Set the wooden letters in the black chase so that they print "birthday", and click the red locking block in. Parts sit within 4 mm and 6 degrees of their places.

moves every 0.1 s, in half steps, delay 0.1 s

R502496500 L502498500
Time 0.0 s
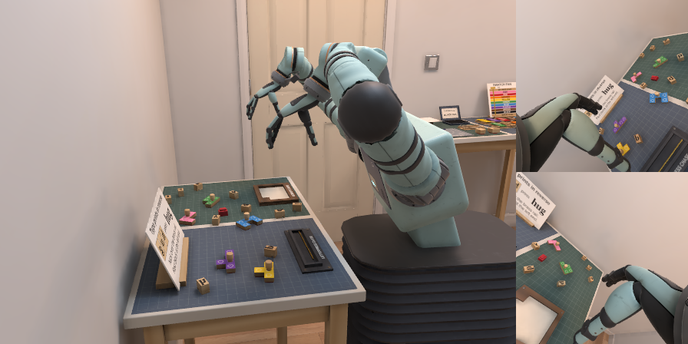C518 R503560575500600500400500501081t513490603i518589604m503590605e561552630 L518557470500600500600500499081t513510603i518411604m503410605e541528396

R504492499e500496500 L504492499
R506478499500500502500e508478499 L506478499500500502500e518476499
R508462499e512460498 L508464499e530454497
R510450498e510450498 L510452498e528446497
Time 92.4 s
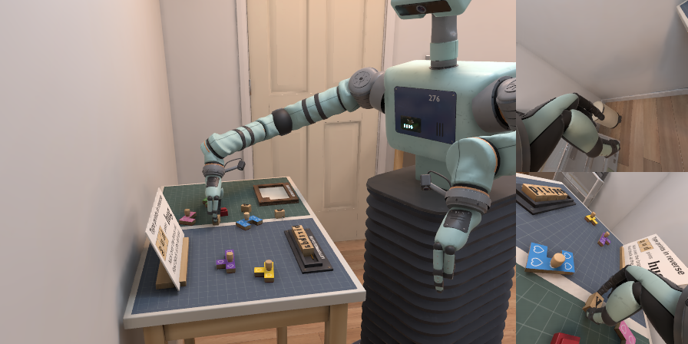C518 R466620511500600500488500401014t513519605i513555606m505537562e518567585 L572595389500600500558500581026t512487604i512434605m505464562e652527383

R502480500m500500497
R506460499500502500500m500500497
R520446486500510500500
R539442467500522500500m500500497
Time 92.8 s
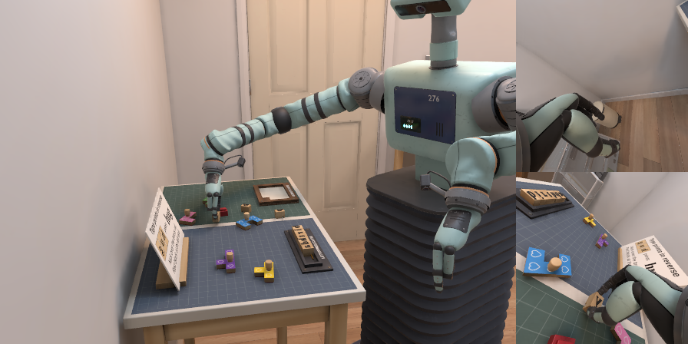C518 R466616511500600500488500401013t513521604i513555606m505537558e517565586 L572595389500600500558500581026t512487604i512434605m505464562e652527383

R561460446500536500500
R580486428500546498500
R589496421500552498500t502513497m500500498
R589498421500556498500
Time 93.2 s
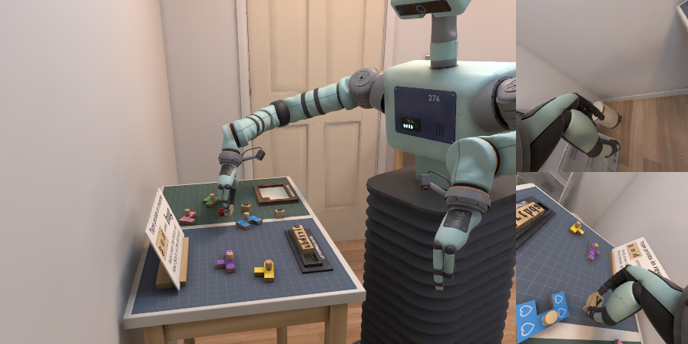C518 R478609499500600501463500407013t513521604i513555606m505537556e516560588 L572595389500600500558500581026t512487604i512434605m505464562e652527383

R587498421500560498500e494544424
R585496421498562500500m500501498
R587496421498564500500
R587496421500562500500
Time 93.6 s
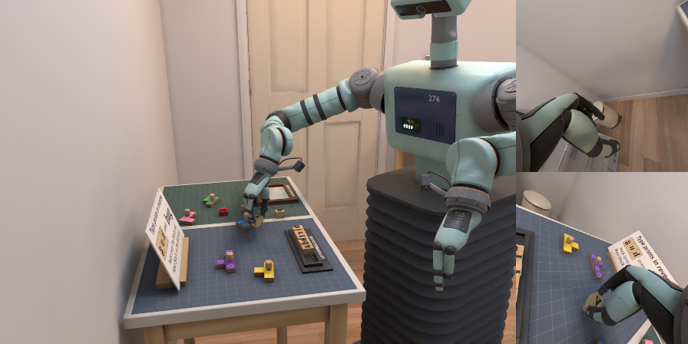C518 R497609481500600501426500432013t513521604i513555606m505537554e515568572 L572596389500600500558500581026t512487604i512434605m505464562e652527383

R586496423500558500500
R584496426500552500500
R576498435500542500500
R564504448500532500500
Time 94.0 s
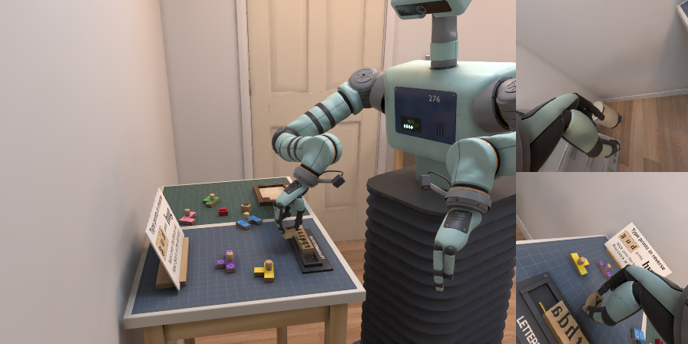C518 R518609461501600500404501474013t514521604i513555606m505538553e523577536 L572596389500600500558500581026t512487604i512434605m505464562e652527383

R539510468500520502500
R518514487498510502500
R506510499
hold
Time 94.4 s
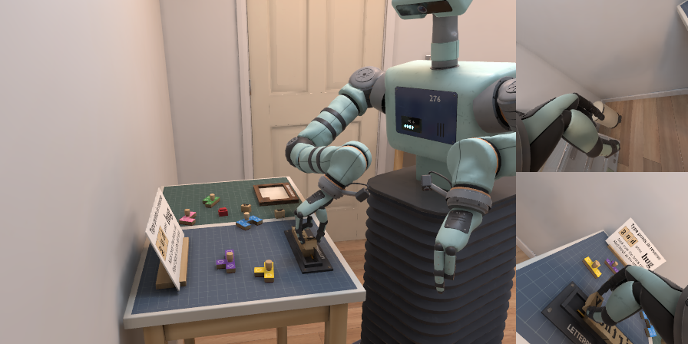C518 R526611454500600500401500487013t514521604i513555606m505538553e528579529 L572596389500600500558500581026t512487604i512434605m505464562e652527383

hold
hold
hold
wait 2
R499496504
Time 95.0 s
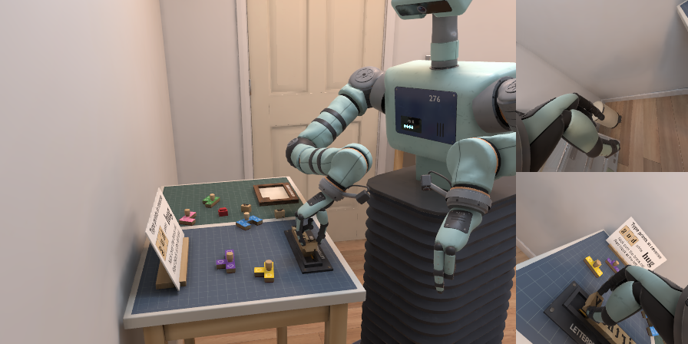C518 R526612454500600500401500487013t514521604i513555606m505538553e529580529 L572596389500600500558500581026t512487604i512434605m505464562e652527383

hold
hold
hold
R503504504500502510500
R503510506500502520500
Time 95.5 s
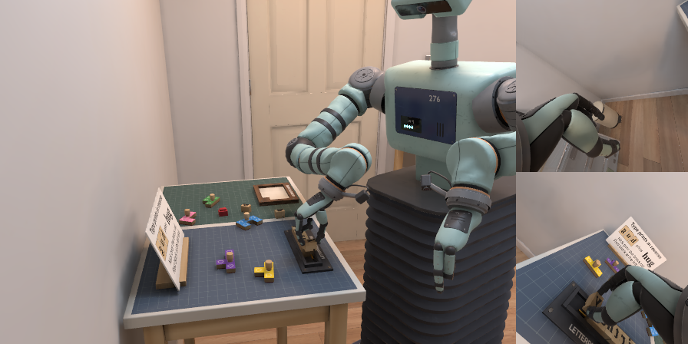C518 R525612455498600500401498487013t514521604i513555606m505538553e529580529 L572596389500600500558500581026t512487604i512434605m505464562e652527383

R503512506498502523500e504502497
R505512505497502519500
R505508503498500511500
R503504504
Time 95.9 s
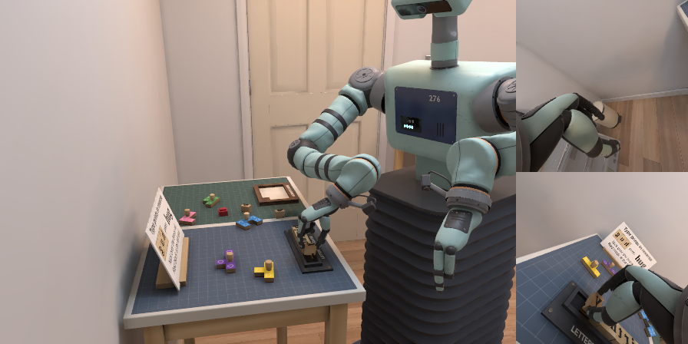C518 R526615455484599499402484488013t514521604i513555606m505538553e530581529 L572595389500600500558500581026t512487604i512434605m505464562e652527383

R503502504
R505502503
R503502504501500494500
R497502505501500486500
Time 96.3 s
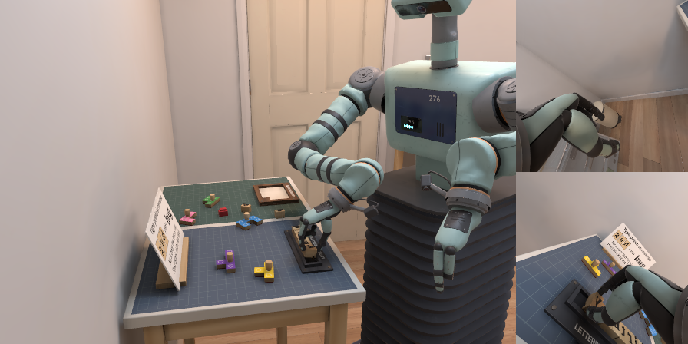C518 R526617455484599499402484488013t514521604i513555606m505538553e530582529 L572596389500600500558500581026t512487604i512434605m505464562e652527383

R493504505503500481500
R493504507502500479500
R495500507501500486500
R497500507
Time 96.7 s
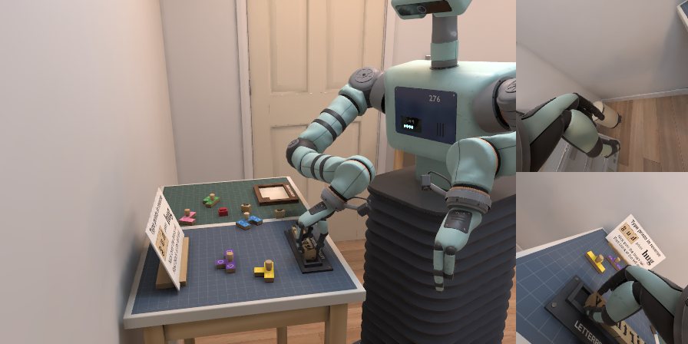C518 R525618456498600501401498488013t514521604i513555606m505538553e528581531 L572596389500600500558500581026t512487604i512434605m505464562e652527383

hold
hold
hold
hold
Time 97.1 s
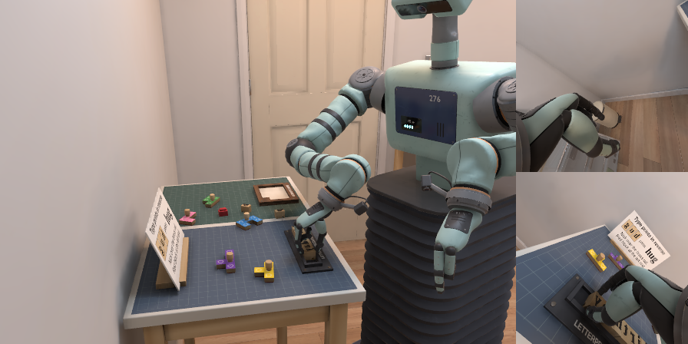C518 R525618456499600501401499488013t514521604i514555606m505538553e528581531 L572596389500600500558500581026t512487604i512434605m505464562e652527383

hold
hold
hold
hold
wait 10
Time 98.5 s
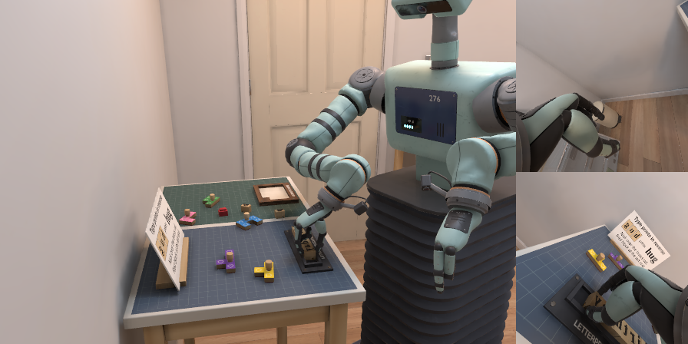C518 R525618456499600501401499488013t514521604i514555606m505538553e528581531 L572596389500600500558500581026t512487604i512434605m505464562e652527383

R501496504t500508499i500492498 L499496504
Rt500501500i500499500
R501496506t500499500i500501500 L499496504
Rt500499500i500502500
R501494504t500498500i501502500
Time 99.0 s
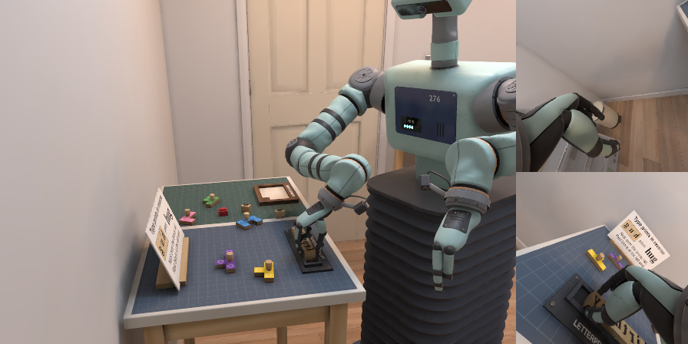C518 R525618456499600501401499488016t515519605i513556606m505538553e528581531 L572596389500600500558500581026t512487604i512434605m505464562e652527383

R500492502t500498500i501502500 L500498502
R502484502t499493500i500509500m500499503
R502474502m500500505
R500462502t499496500m500500505
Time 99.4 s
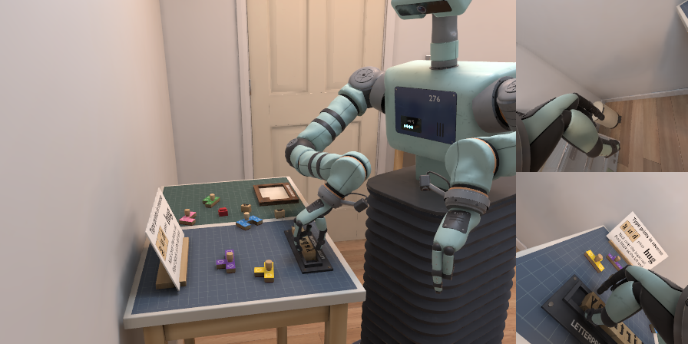C518 R525616456499600501401499488022t514515605i514562606m505537554e528581531 L572596389500600500558500581026t512487604i512434605m505464562e652527383

R497452507t499499500m500500505e489484496
R484456525i499500500m500500504
R466466547500498500500m500499504
R447480569
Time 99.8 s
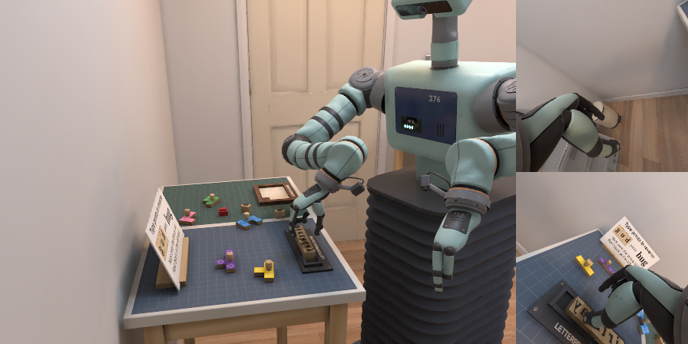C518 R522607460498600501401498488027t513512605i513566606m505537560e526578532 L572596389500600500558500581026t512487604i512434605m505464562e652527383

R434492583500496500500
R429496590500496500500
R427496591500496500500
R429498588500496500500
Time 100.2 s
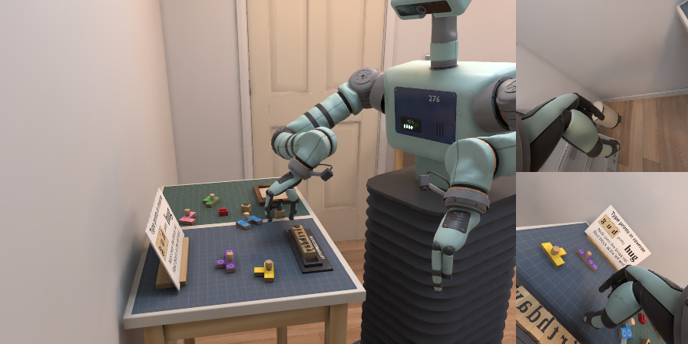C518 R508606478499600500401499485026t513512605i513566606m505536562e519577551 L572596389500600500558500581026t512487604i512434605m505464562e652527383

R429498588500496500500
R429496590502496500500
R429496590502496500500
R429498590500496500500
